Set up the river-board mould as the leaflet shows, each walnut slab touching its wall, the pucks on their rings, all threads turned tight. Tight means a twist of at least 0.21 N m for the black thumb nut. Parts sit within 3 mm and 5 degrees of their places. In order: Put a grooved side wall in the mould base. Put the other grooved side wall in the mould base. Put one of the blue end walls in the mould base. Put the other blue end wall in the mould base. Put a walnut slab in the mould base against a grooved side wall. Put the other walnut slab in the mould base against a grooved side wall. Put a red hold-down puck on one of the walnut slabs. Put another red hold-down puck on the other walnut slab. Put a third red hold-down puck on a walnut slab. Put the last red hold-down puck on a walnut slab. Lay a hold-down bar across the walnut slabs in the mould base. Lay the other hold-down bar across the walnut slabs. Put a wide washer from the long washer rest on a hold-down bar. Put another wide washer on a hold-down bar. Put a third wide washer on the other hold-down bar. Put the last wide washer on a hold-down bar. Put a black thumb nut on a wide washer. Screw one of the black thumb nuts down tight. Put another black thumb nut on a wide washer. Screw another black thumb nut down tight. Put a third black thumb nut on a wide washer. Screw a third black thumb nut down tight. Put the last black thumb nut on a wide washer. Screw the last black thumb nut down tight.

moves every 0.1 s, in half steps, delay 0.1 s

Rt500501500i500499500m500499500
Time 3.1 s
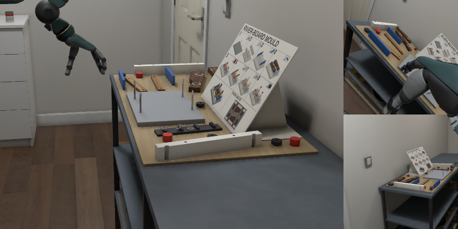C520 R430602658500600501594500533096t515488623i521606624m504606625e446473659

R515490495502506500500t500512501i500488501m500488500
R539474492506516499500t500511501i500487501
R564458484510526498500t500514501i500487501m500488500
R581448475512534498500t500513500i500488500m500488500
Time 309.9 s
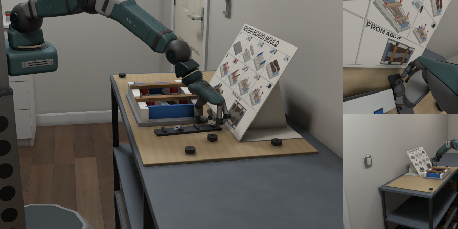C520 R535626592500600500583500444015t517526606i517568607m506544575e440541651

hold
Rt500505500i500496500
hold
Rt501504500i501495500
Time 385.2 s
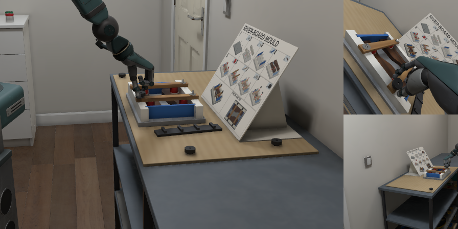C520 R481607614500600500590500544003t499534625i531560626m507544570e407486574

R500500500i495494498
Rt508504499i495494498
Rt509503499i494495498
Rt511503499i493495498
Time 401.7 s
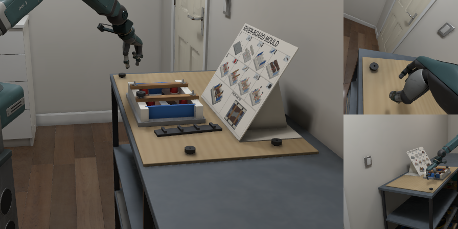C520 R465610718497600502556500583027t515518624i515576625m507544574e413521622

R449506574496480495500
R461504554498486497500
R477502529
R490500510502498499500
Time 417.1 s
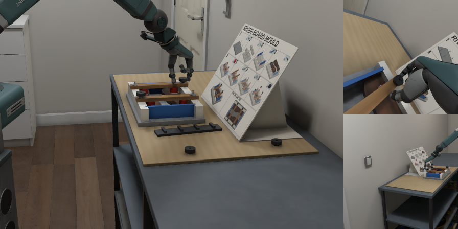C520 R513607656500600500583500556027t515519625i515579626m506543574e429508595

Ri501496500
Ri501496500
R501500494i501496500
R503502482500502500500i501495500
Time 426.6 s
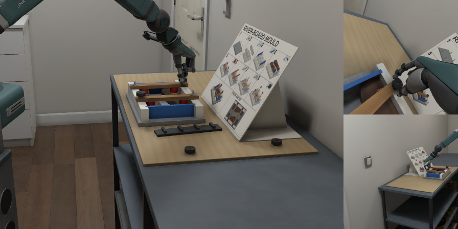C520 R515607658500600500583500556004t500533625i531560626m506544570e430510596

Rt509505499i494493497
Rt510505499i493494497
Rt512504499i493494497
Rt514504499i493494497
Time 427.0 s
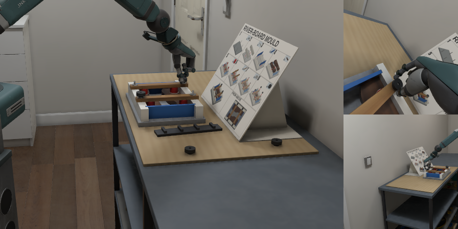C520 R515607658500600500583500556005t500532624i527561626m506544570e430510596

Rt515505499i493494498
Rt515507499i493493498
Rt513508498
Rt510508499
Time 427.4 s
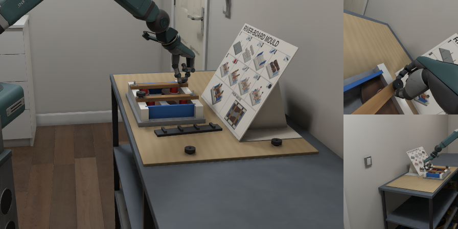C520 R514607658500600500583500556010t506529624i519564626m506544570e430510596

Rt509504499i498496499
Rt509497500i498503499
Rt509495500i498505500
hold
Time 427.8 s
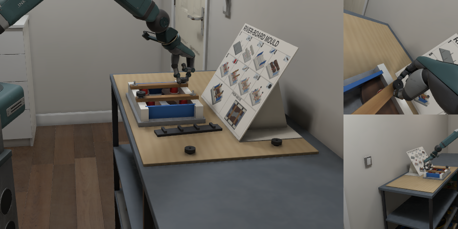C520 R514607658500600500582500557014t510526625i516566626m506544570e430510596

Rt502498500
Ri500501500
Rt499499500
Rt500501500
Rt499500500i500501500m500500502
Rm500499504
Rt499499500i500502500
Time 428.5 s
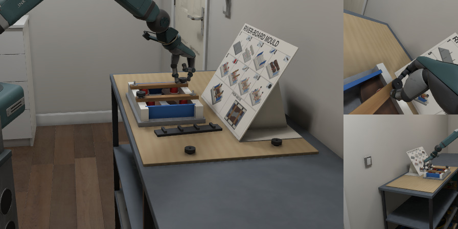C520 R515607658500600500583500556019t516523625i515570626m506544571e430510596

Rt499498500i500502500m500500502
Rt500498500
R500502500t500499500
hold
R500502500
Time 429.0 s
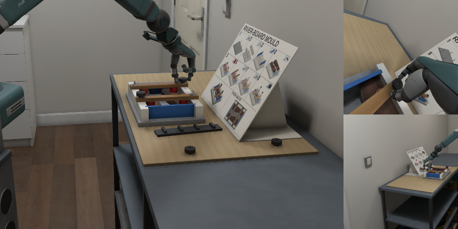C520 R515607658500600500583500556022t515521625i515572626m506543574e430510596

hold
R500502500
hold
R500502500
hold
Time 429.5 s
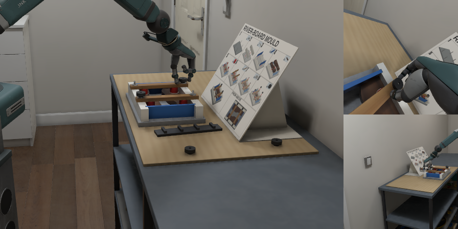C520 R515608658500600500583500556022t515521625i515572626m506544574e430510596

R500502500
hold
R500504500
R500500500
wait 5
Rt500506500i500493500
hold
Ri500493500
Rt500502500i500495500
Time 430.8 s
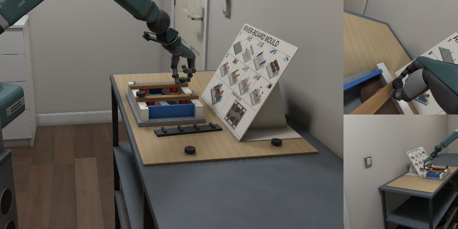C520 R515608658500600500583500556016t515524625i515568626m506544574e430510596

R500502500t501504499i501494498
Rt501509498i502490497m500500497
Rt501513497i502487496
R500504500m500500497
Ri502487496m500500497
Rm500500497
Rm500500497
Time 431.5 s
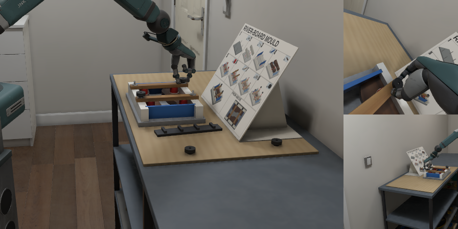C520 R515608658500600500583500556014t515526624i515566625m507544571e430510596

hold
Rm500500497
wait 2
Rm500500497
hold
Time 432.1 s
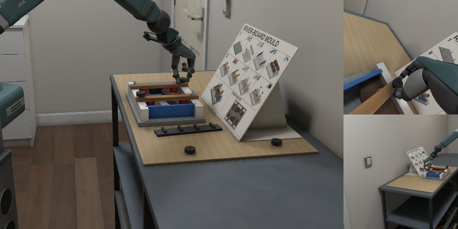C520 R515608658500600500583500556014t515526624i516566625m507544566e430510596

R500502500500500500500
Rm500501499
hold
hold
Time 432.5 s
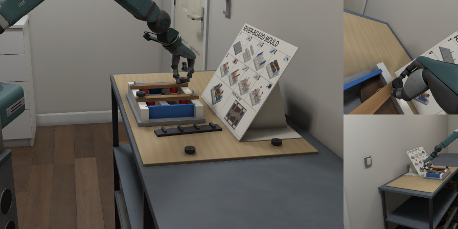C520 R515608657499600500583501556014t516526624i516566625m507545563e430510596

R500500500500500500500t501514496i502485496
Rt501520494i503479493
Rt501521494
Rt501514496i502485495
Rt501508498i501490497
hold
Rt501509498
R497500500503504500500
R497498500507508502500
R499498498508514504500
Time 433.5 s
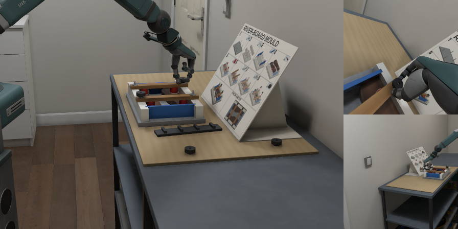C520 R515608657499600500583501555014t515526624i515566625m507545563e430510596

R499500498512518506500t502511498i502487497
R499500496512520506500t502514497i502485496
R499498496513520507500t503511498i502487497
R500500497513522507500t504513497i503485496
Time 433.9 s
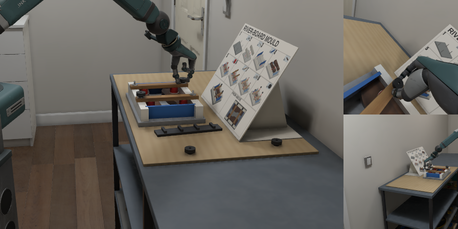C520 R515608657496600508589500545013t513527624i515566625m507545563e430509595

R499500496515522506500t505515496i503483495
R499500496514520504500t505517495i503481494
R499500496514520504500t505519495i502479493
R499500496515518503500t506519494i502478492
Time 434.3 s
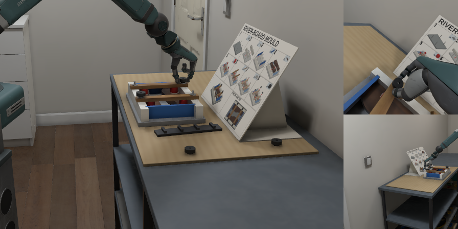C520 R515608657494598519595500531012t512528624i516566626m507545563e430509594

R499500496514518502500t507519494
R499502496512516503500t509519494
R499502496510514503500
R499502496508510501500
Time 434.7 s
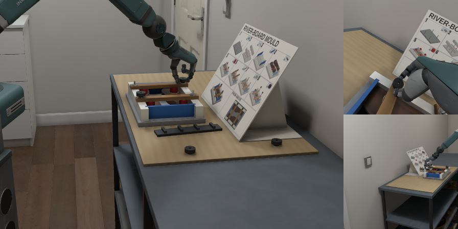C520 R514608657494595529598500520011t510529623i515565625m507545563e429508594

R500502497506508501500
R500502497t511518495i504479493
hold
hold
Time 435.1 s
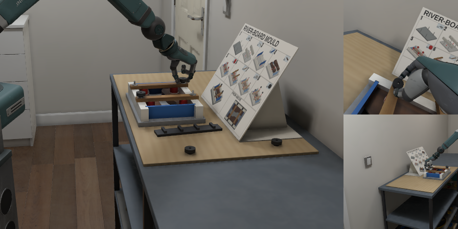C520 R514608657495594534599500515011t510529623i515565625m507545563e429508593

Rt505509498i500489497
Rt499500500i499500500
Rt499498500i498502500
Rt500496500i499504500
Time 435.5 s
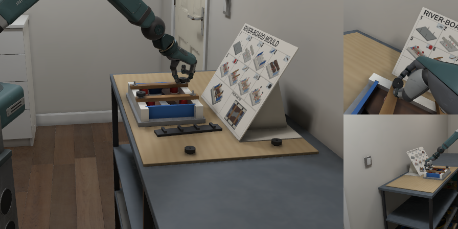C520 R514608657495594534599500515012t510528623i516567626m507545563e429507593

Rt502493500i500506499m500499503
Rt504491501i500506499m500499506
Rt505491501i500503499
Rt505493501i500501500m500500506
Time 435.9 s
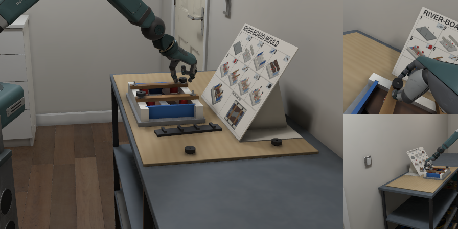C520 R514608657495594534599500514021t513522623i515573625m507544567e429507593

Rt504495501m500500506
hold
hold
Rt500500501
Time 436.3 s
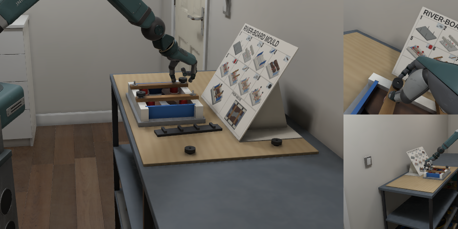C520 R514608657495594534599500514027t517516625i515573625m507544574e429508593

Rt499501500
Rt499502500
R500490500
R500474500t498503500
R500460500t499503500
R500456500
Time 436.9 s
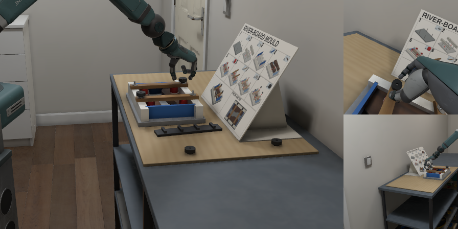C520 R514606657495594534599500514025t516518625i515573625m507544574e428506593

R500468500
R500484500
hold
hold
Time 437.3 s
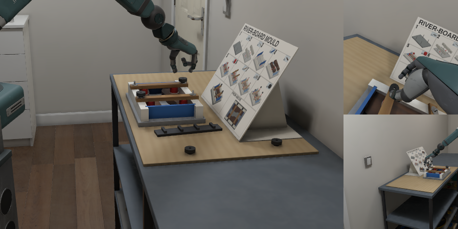C520 R514599657495594534599500514023t516520625i515573625m507544574e426504591

hold
R510504474499502498500t499498499i500502500
R521506445496504498500
R529508418493506498500
R531508407492506496500t500499500
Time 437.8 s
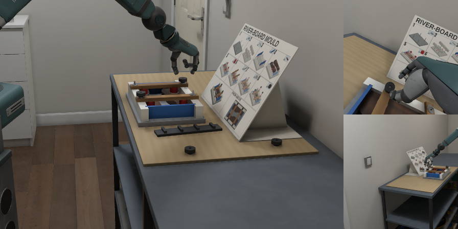C520 R516600652496595532599500513025t515519624i515575625m507544574e427503589

R529510398490506497500
R526510395490508497500
R524512392492508499500
R519510393489508499500
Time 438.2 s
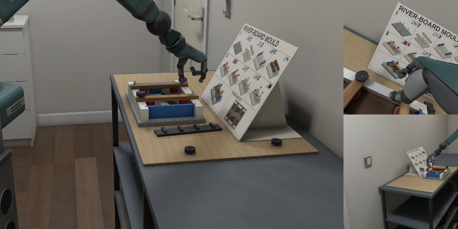C520 R522602632499596527600498508026t515518624i515575625m507544574e429502582

R517510392489506499500
R514510392489506499500
R508512391490508500500
R504512389490508500500
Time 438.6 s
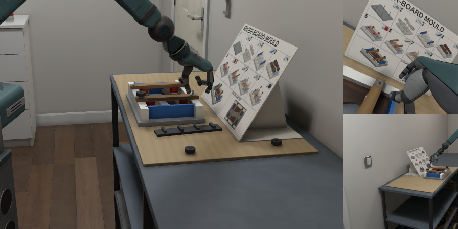C520 R526604610501598520600498504026t515518624i515575625m507544574e430500575

R500510390490508500500
R495510391490506500500
R493512391490506500500
R488514392490506500500
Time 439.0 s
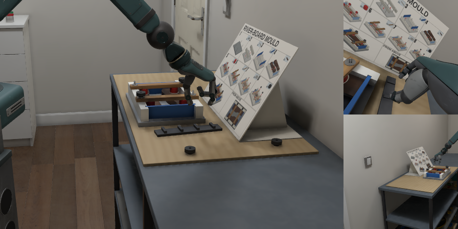C520 R526607588502599513600498498026t515518624i515575625m507544574e429498567

R485512392490508503500
R481510392490508503500
R477512393490506503500
R473512399490506503500
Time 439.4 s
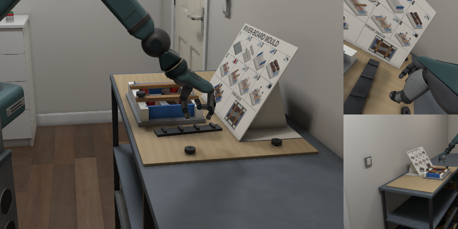C520 R523609566501600506600499493026t515518624i515575625m507544574e428497560

R477510416491506502500
R482506438
R488504466496502501500
hold
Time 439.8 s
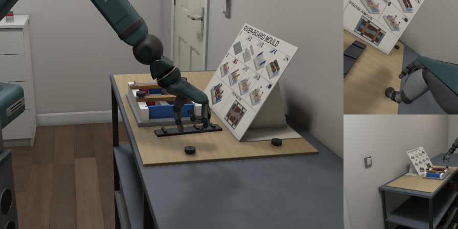C520 R518611550501600501599500490026t515518624i515575625m507544574e427496554

R499500496
hold
hold
hold
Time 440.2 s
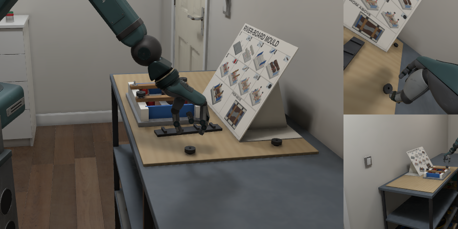C520 R517612547500600500599500489026t515518624i515575625m507544574e427496553

R500524500
R500546500
R502552499
R502542499
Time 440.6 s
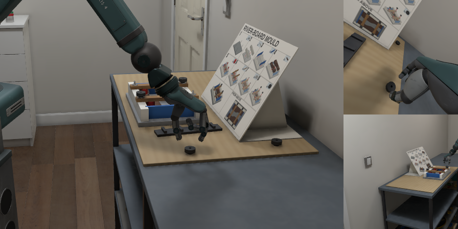C520 R517618547500600500599500489026t515518624i515575625m507544574e429498553

R500534500
R498530501
R498518501
hold
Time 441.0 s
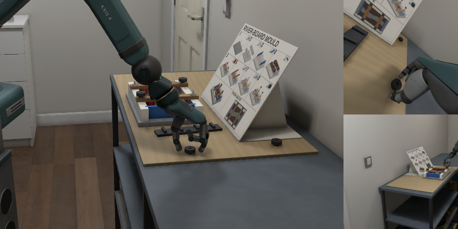C520 R517625547500600500599500489026t515518624i515575625m507544574e434502552

R500500500
Rt500505500i500496500
hold
Ri500496500
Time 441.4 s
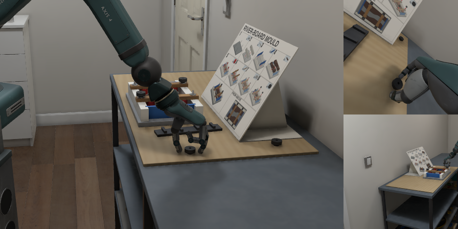C520 R517625547500600500599500489023t515520624i515574625m507544574e434503552

Rt500504500i500496500
Ri500496500
Rt500503500i500496500
Rt500503500i500496500
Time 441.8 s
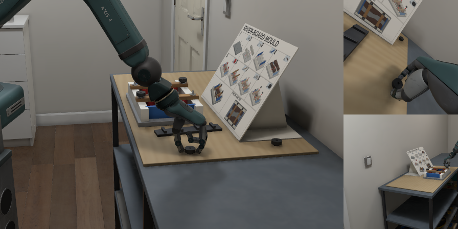C520 R517625547500600500599500489017t515525624i515569625m507544574e434503552

Rt500504500i500496500
Ri500495500
Rt500502499i500497499
R500500500t500506498i501493498m500500497
